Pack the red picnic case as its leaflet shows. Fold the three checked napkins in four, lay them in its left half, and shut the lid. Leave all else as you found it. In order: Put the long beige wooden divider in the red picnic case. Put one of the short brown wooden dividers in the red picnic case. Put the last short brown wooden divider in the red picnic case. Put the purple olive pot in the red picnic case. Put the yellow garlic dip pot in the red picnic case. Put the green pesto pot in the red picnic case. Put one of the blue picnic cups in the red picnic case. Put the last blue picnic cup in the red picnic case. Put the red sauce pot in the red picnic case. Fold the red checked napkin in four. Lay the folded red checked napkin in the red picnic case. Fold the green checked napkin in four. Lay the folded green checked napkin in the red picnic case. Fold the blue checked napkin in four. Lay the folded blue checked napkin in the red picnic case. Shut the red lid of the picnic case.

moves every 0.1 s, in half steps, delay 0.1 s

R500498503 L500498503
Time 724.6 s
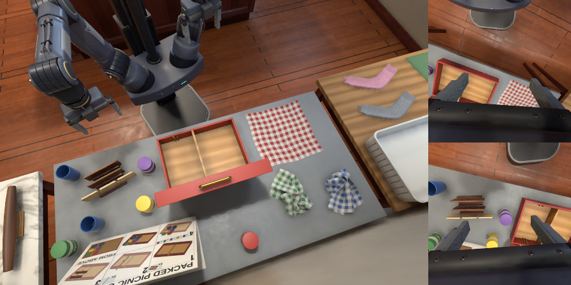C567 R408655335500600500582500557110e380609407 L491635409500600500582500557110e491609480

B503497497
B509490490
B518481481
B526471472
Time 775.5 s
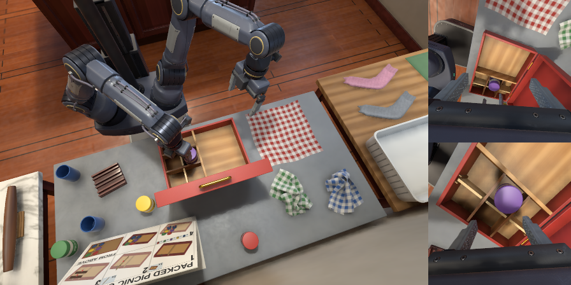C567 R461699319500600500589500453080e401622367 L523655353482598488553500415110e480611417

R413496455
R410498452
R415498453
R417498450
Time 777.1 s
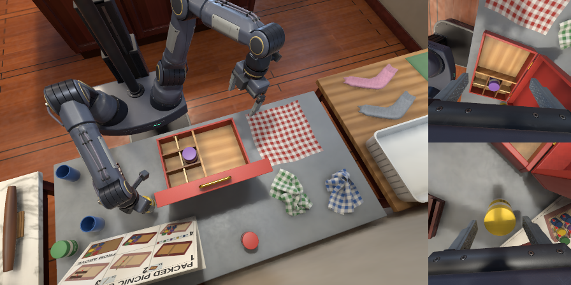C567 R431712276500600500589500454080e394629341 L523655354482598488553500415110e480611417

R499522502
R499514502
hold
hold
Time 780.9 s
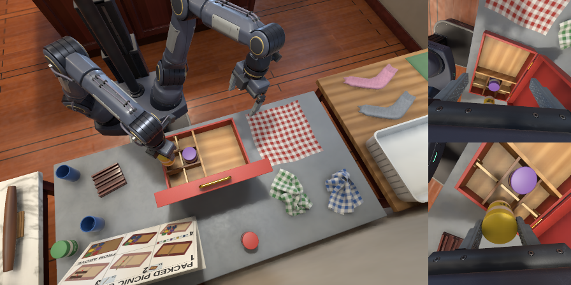C567 R454693320500600500588500453057e395618369 L523655353482598489553500415110e480611417

R499552502
R497548500
R497542500
R496540502
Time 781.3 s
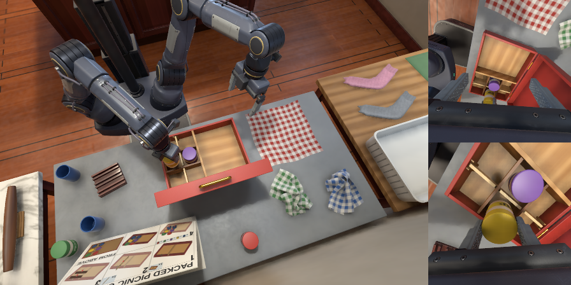C567 R455704320500600500588500453057e398620368 L523655353482598488553500415110e480611417

R496534502
R499526502
R499518502
R497510500
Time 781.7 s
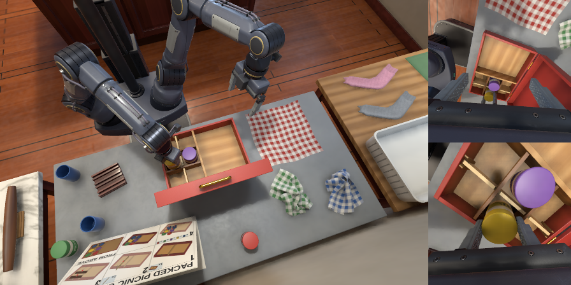C567 R455712320500600500589500453057e400621367 L523655353482598488553500415110e480611417

R497504500
R497502500
hold
hold
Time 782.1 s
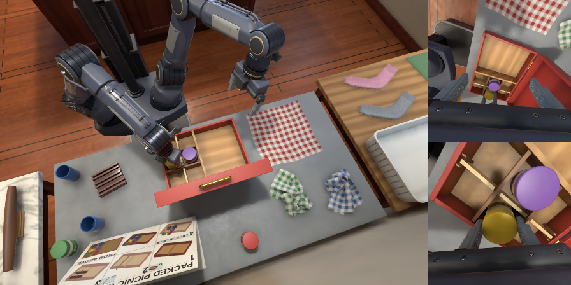C567 R454713320500600500589500453057e400621366 L523655354482598488553500415110e480611417

R499500502500500500513
hold
hold
hold
hold
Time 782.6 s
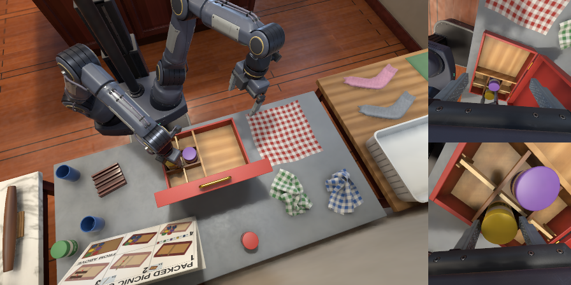C567 R455713320500600500589500453070e401622366 L523655353482598489553500415110e480611417

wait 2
R497492500
R497482500
R497468500
R494458501500500500510
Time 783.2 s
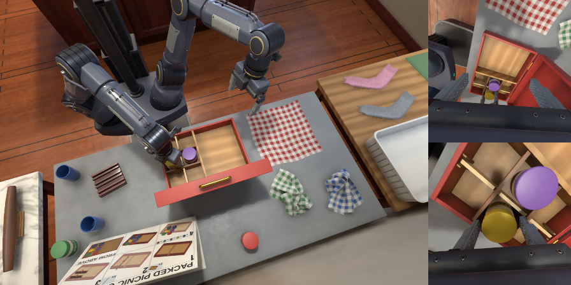C567 R454711320500600500589500453070e399621367 L523655353482598489553500415110e480611417

R488452493499498502500
R477452484497494500500
R459460468497490500500
R442472454497488500500
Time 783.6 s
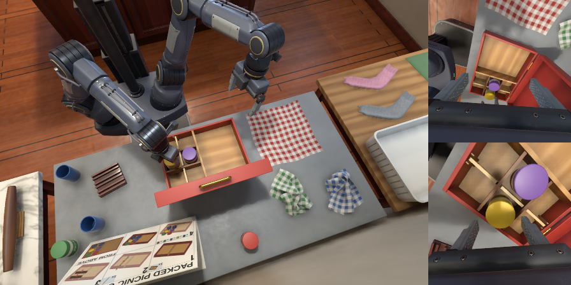C567 R451701317500600499590499456080e394618366 L523655354482598488553500415110e480611417

R429486442497486500500
R424494438494482501500
R421498433494482501500
R421498433494482501500
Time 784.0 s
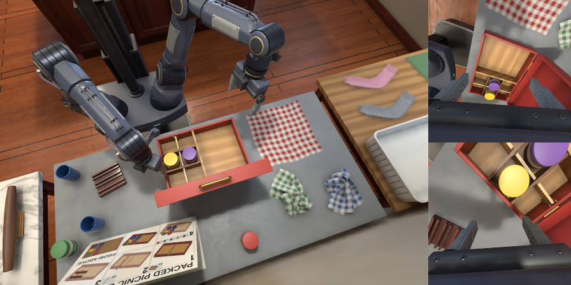C567 R436699304500600496594499467080e385615361 L523655353482598488553500415110e480611417

R419500434494482501500
R419498434494482501500e469498475
R419498431494482501500e470500474
R421498433494480501500e469502471
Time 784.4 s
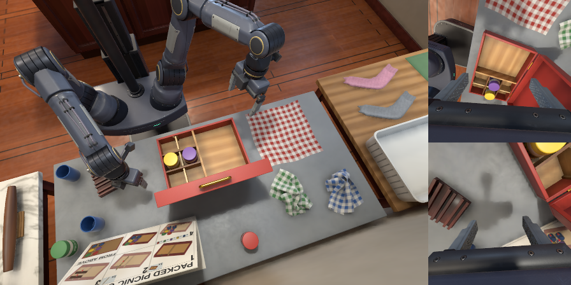C567 R420699289500600492598498480080e378615355 L523655353482598488553500415110e480611417

R419498431494482501500
R421498433494482501500
R419498434494482501500
R421498435494482501500
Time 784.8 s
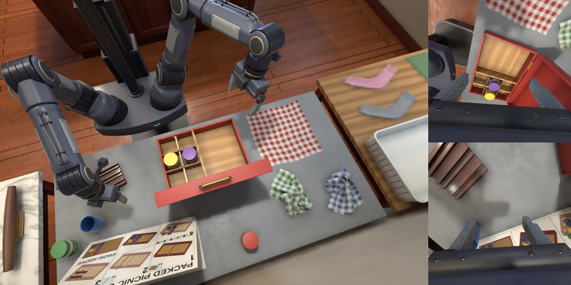C567 R403699274501599489600498495080e371616348 L523655353482598488553500415110e480611417

R422498434494482501500
R419498431493482499500
R419498431493482499500
R422498434494482501500
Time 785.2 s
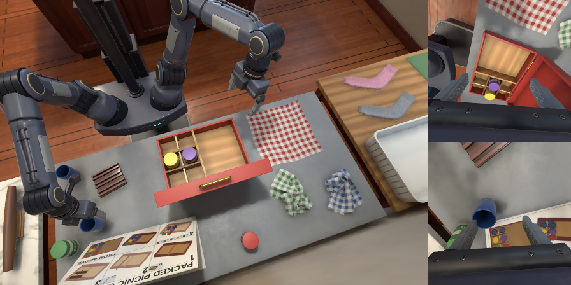C567 R386699259503599485600498508080e364619340 L523655353482598488553500415110e480611417

R422498434494482501500
R421500435494482501500
R426504439494484501500
R438512446494486501500
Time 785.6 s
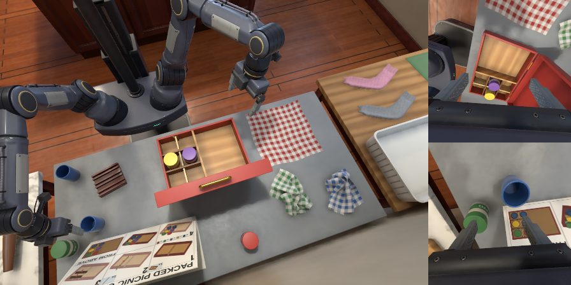C567 R369699244505598482598499522080e358626330 L523655353482598488553500415110e480611417

R453522460494488501500
R465534473497492500500
R481542488497496500500
R492548497
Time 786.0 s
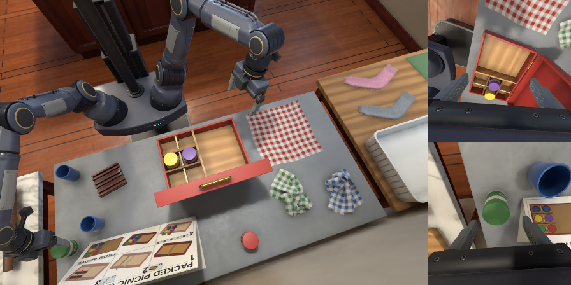C567 R360705236506598481596500529080e354631324 L522655353482598488553500415110e480611417

R499542502
R499536502
R499524502
R500514500
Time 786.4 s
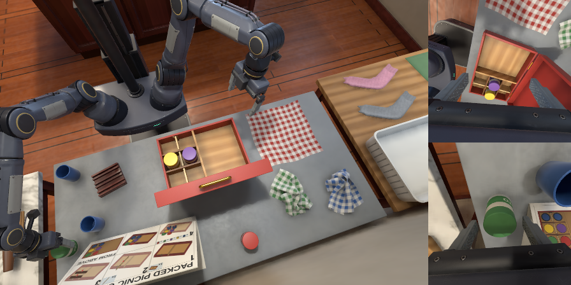C567 R360714236506598480596500530080e354633323 L522655353482598489553500415110e480611417

hold
R500500503
hold
hold
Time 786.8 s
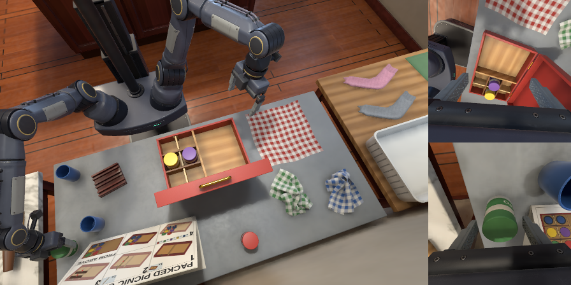C567 R360715236506598480596500530080e355633323 L522655353482598489553500415110e480611417

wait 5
R500498503500500500471
hold
hold
hold
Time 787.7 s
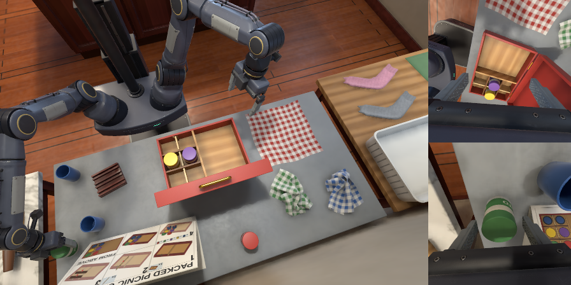C567 R360715236506598480596500530075e355633323 L522655353482598489553500415110e480611417

hold
hold
hold
hold
R499498502500500500492
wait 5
R499492502
R499484502
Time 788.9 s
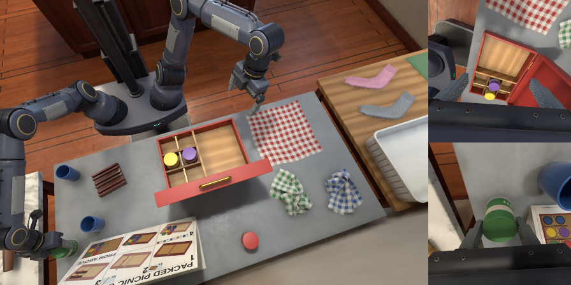C567 R360715236506598480596500530058e355633323 L522655353482598489553500415110e480611417

R499466502
R500450503
R502430501
R500420503
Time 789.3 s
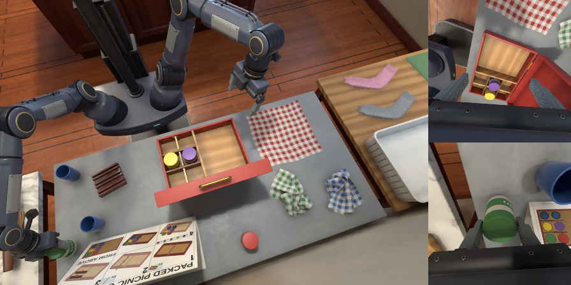C567 R360707236506598480596500530058e354631325 L522655353482598489553500415110e480611417

R507416508
R518424516
R533440529
R547458540e521470534
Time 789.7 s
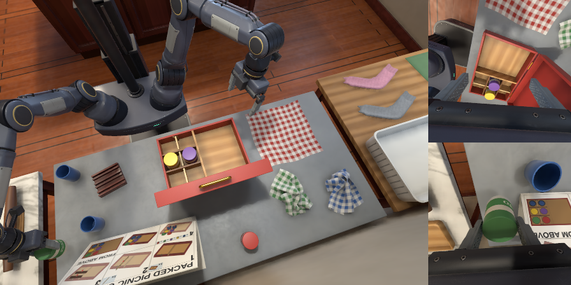C567 R363691238506598480596500529058e355626330 L522655353482598489553500415110e480611417

R560478553
R571490561
R575496567
R576498565
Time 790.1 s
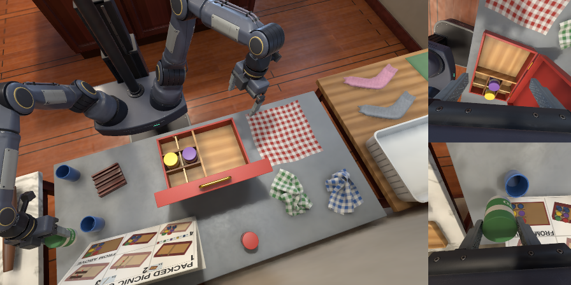C567 R377687250506598480596501529058e359619340 L523655353482598489553500415110e480611417

R576498565
R576498565
R576498568
R576498565
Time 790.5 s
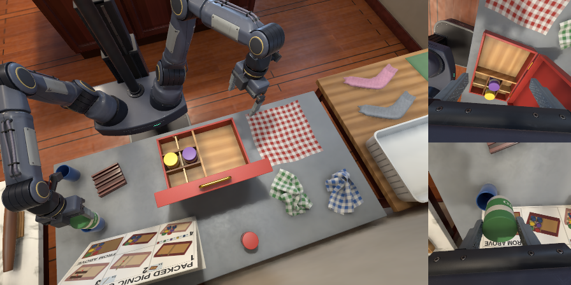C567 R393687264506598480596501529058e362614349 L523655353482598489553500415110e480611417

R575498564
R576498565
R576498565
R579498565
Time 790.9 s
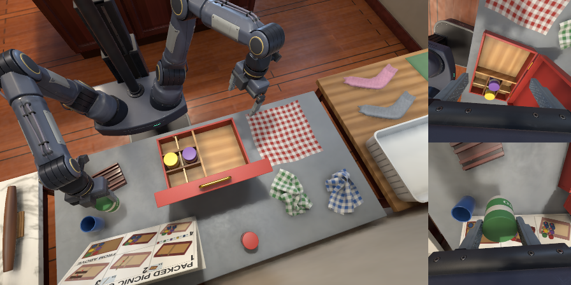C567 R410687278506598480596501529058e366612355 L523655353482598489553500415110e480611417

R581498559e538498522
R583498553
R587496545
R592496542
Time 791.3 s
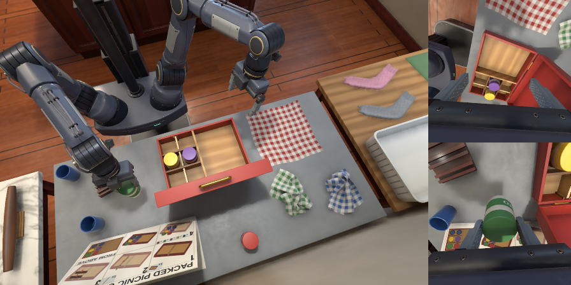C567 R428687290506598480596500529058e375612359 L523655353482598489553500415110e480611417

R593496537
R594498533
R586502530
R576508527
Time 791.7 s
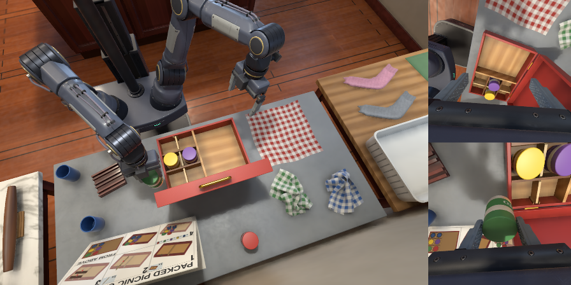C567 R448687297506598480596501529058e388616360 L523655353482598489553500415110e480611417

R558518523
R540528514
R519540508
R506548505
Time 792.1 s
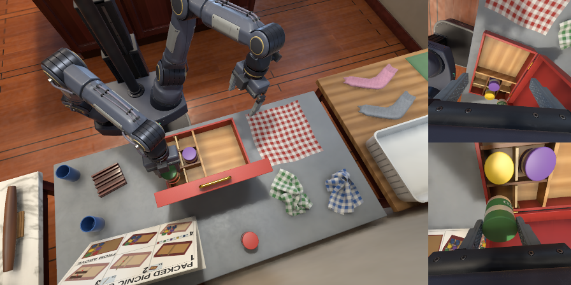C567 R460693301506598480596500529058e395620359 L523655353482598489553500415110e480611417

R499552502
R497548500
R497542500
R496538502
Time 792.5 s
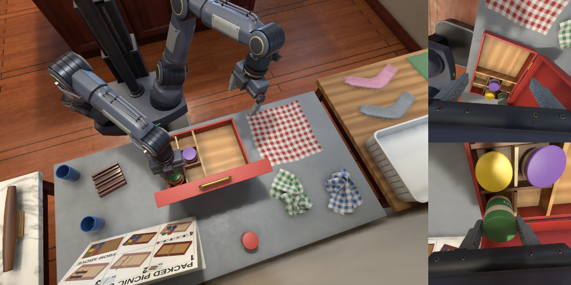C567 R460704301506598480596500530058e398622358 L523655353482598488553500415110e480611417

R496532502
R498526503
R499518502
R499512502
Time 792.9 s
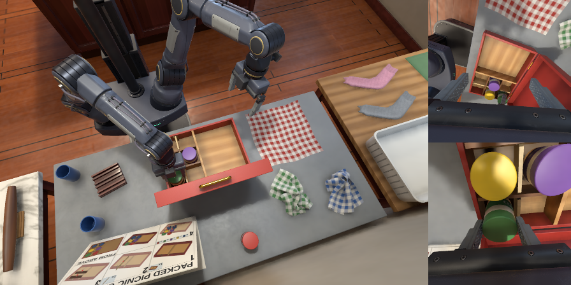C567 R460711301506598480596500530058e399624357 L523655353482598488553500415110e480611417

R497506500
R497502500
hold
hold
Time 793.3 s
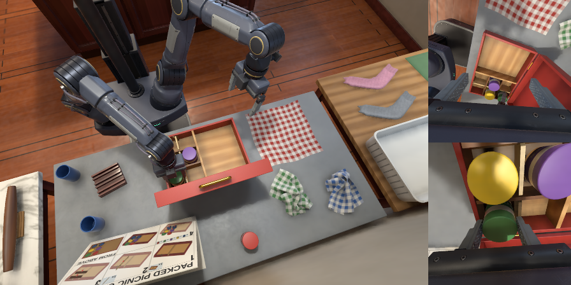C567 R460713301506598480596500530058e400624357 L523655354482598488553500415110e480611417

R497500500500500500512
hold
hold
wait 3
R498494503
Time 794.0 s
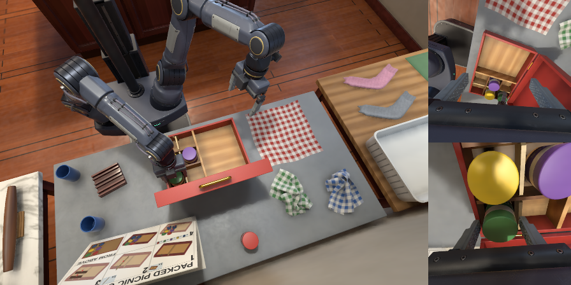C567 R460713301506598480596500530070e400624357 L523655353482598489553500415110e480611417

R499488502
R499476502
R497464500
R490456500500500500510
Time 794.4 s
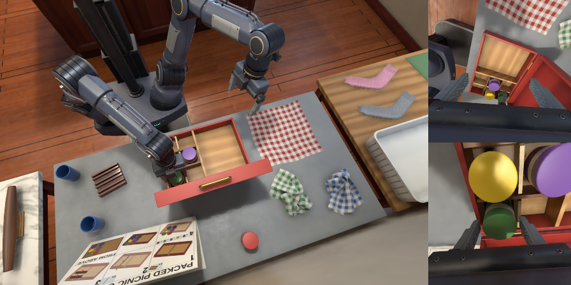C567 R460710301506598480596500530070e398623358 L523655353482598489553500415110e480611417

R478452495
R459454491
R438466485e458476505
R419480480e449474503
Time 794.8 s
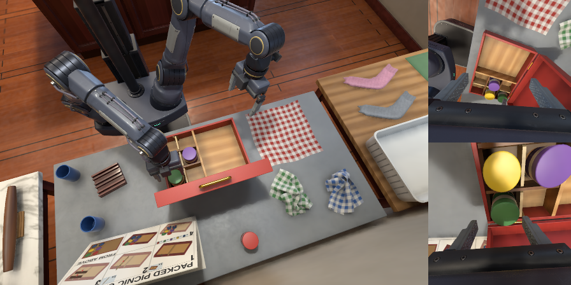C567 R454700299506598480596500530080e391618359 L523655353482598488553500415110e480611417

R406490474e443474498
R404494470
R399498466502500501500
R403498462504500501500
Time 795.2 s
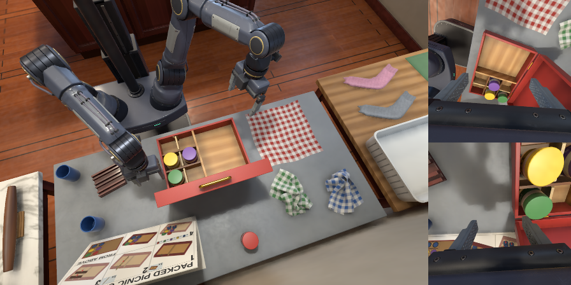C567 R435698293506598480595500530080e378613358 L523655353482598488553500415110e480611417

R411500455506500502500
R411500448508500503500
R415500446510500503500
R413500442510500503500
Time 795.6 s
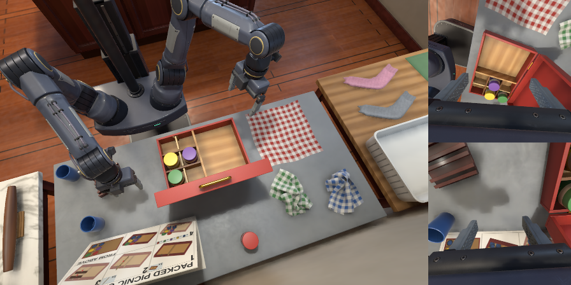C567 R416699283505599485595500530080e370614351 L523655353482598488553500415110e481611417

R416500442510500503500
R416500442510500503500
R418500443510500503500
R419502444508500503500
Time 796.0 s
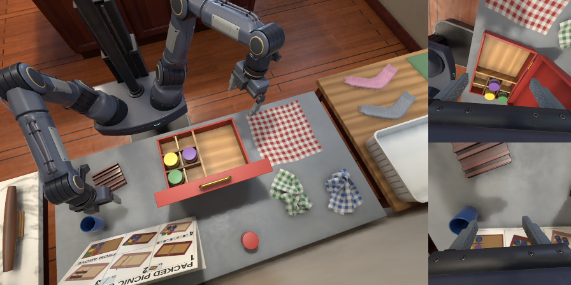C567 R398699270502600494595500530080e366618341 L523655353482598488553500415110e480611417

R426508449508500503500
R440518460508500503500
R455530470
R474540482502500501500
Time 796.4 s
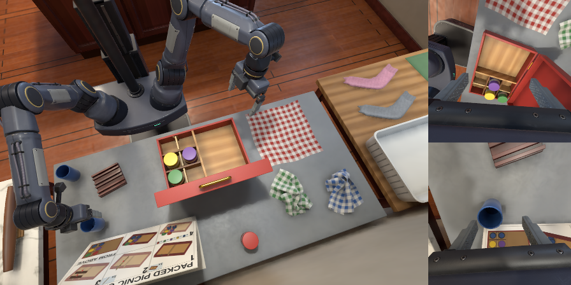C567 R384702259500600500595500530080e364624333 L523655353482598488553500415110e480611417

R488548493
R497546500
R499538502
R499528502
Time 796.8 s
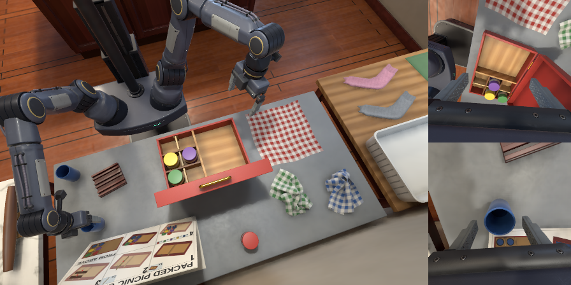C567 R381712258500600500595500530080e365627329 L523655353482598489553500415110e480611417

R499518502
R500510503
hold
hold
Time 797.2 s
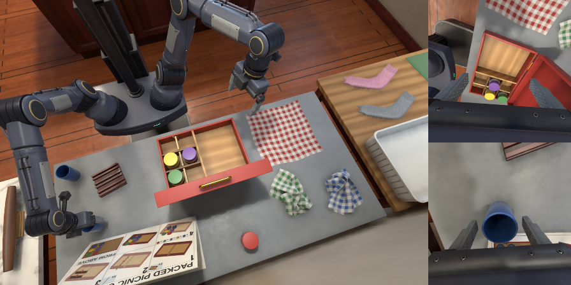C567 R381715257500600500595500530080e365628329 L523655353482598489553500415110e480611417

hold
R499498502500500500471
hold
hold
hold
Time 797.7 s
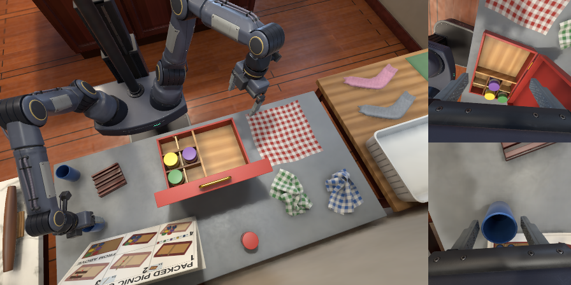C567 R381715258500600500595500530060e365628329 L523655353482598489553500415110e480611417

hold
hold
hold
R499500502500500500493
R499500502500500500504
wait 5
R499492502
R499484502
R499468502e504494508
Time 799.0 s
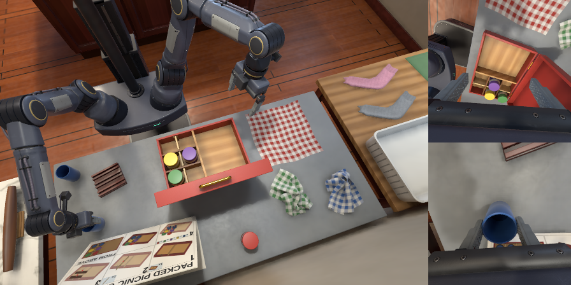C567 R381715258500600500595500530056e365627329 L523655353482598489553500415110e480611417

R499452502e504492511
R499432502
R499422502
R504418508
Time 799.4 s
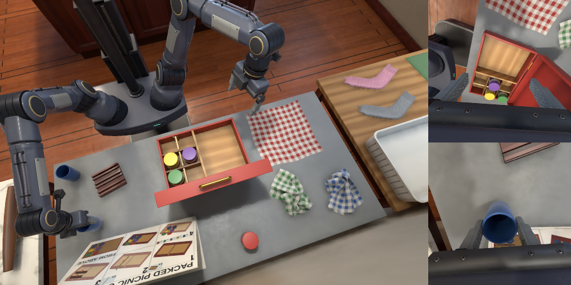C567 R381703258500600500595500530056e364625332 L523655353482598489553500415110e480611417

R514426518
R529442531
R544460545
R557480557
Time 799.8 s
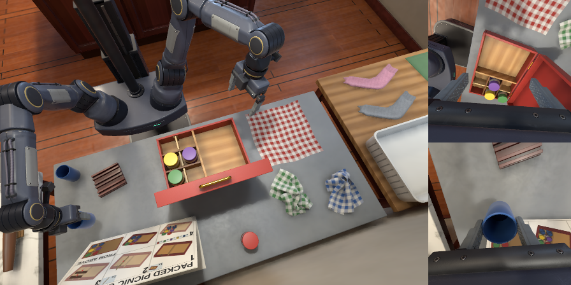C567 R386689262500600500595500530056e365620338 L523655353482598489553500415110e480611417

R566490568
R570496573
R570498573
R570500573
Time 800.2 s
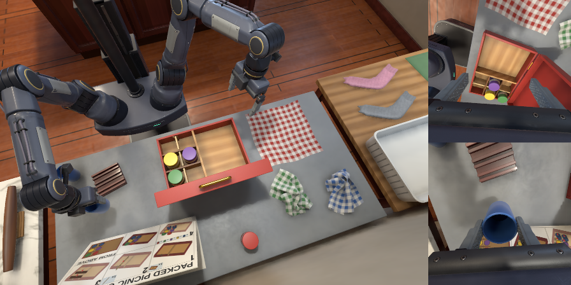C567 R400687276500600500595501530056e367615347 L523655354482598489553500415110e480611417

R570498573
R571498571
R571498571
R570498573
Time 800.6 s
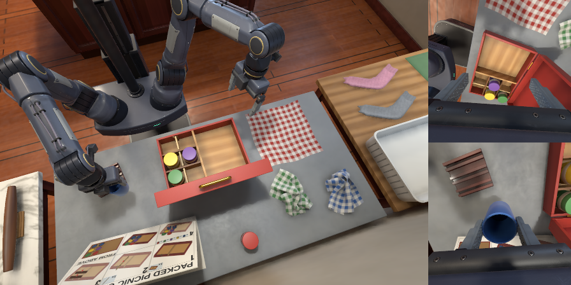C567 R416687292500600500595501530056e370613354 L523655353482598489553500415110e480611417

R570498573e528494529
R570498573e532496528
R572498574e532498528
R568500572501502498500
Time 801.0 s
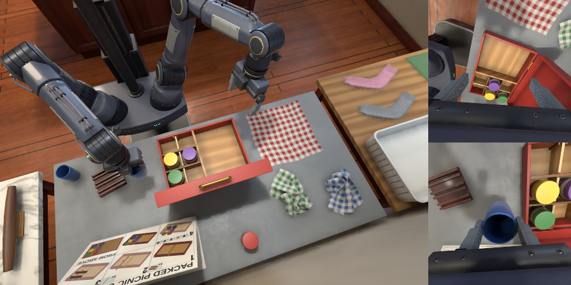C567 R431687308499600500595501530056e376612361 L523655353482598489553500415110e480611417

R571500571
R570498570
R568498572
R568498572
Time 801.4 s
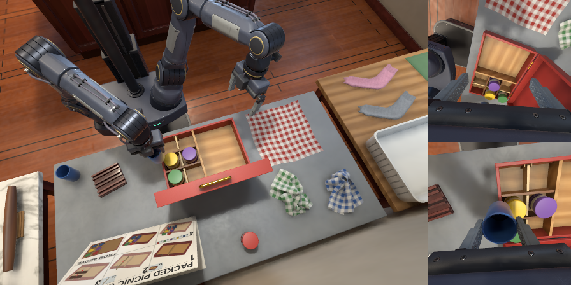C567 R447687323500600500596500529056e384613366 L523655353482598489553500415110e480611417

R567498570
R564502568
R555508559
R544518545
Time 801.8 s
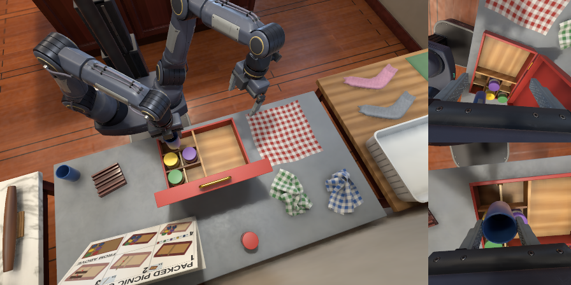C567 R462688338500600500596500529056e392616370 L523655354482598489553500415110e480611417

R529530531
R515542517
R504550508
R499552504
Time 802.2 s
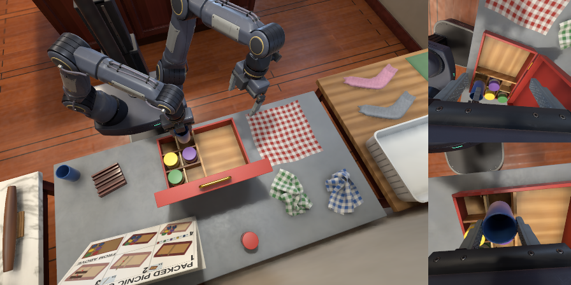C567 R468696343500600500596500529056e397618371 L523655353482598489553500415110e480611417

R498550503
R497546500
R497540500
R497534500
